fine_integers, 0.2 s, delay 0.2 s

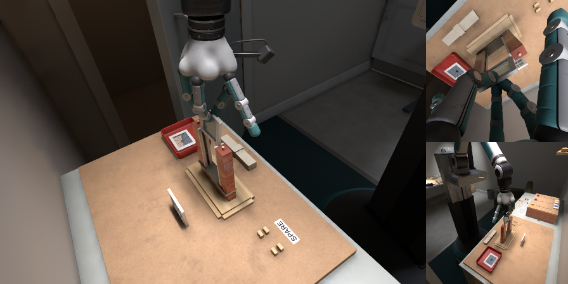R 652 -73 239, 11 4 -99, 97 23 11, 3, tips 0 -10 146, 100 -33 140, 6 7 146, -6 7 147, -100 -32 140. Camera 747 347 551, -16 -72 -67, -94 31 -11
65164,-7260,23900,19140,24128,1504,307,0,-973,14628,10000,-3257,13993,614,732,14599,-596,716,14652,-9971,-3241,14012

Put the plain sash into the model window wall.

65924,-7071,23426,19691,24788,140,0,0,240,13912,10047,-3274,13979,-163,-221,13844,160,-192,13948,-10034,-3256,13993
